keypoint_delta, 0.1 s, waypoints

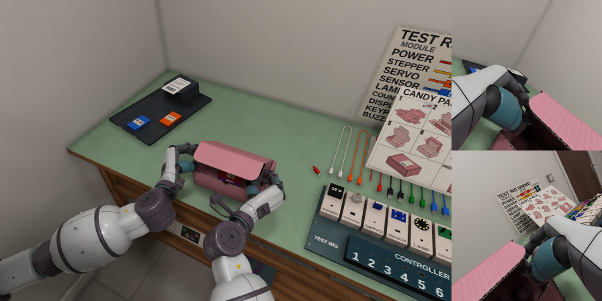R 118 643 503, 4 37 93, 97 -23 5, 0, tips 24 48 152, 31 74 155, 6 64 153. L -77 642 596, 70 36 62, 57 23 -79, 0, tips 24 -49 152, 29 -73 156, 6 -66 152. Base. Camera 1558, 1 72 69, 100 -1 0

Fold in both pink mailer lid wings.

R497506503499502500490505500t499512496i499486495m501498499 L505507501499502499504505492t499487495i500515495m500501500 B499500501
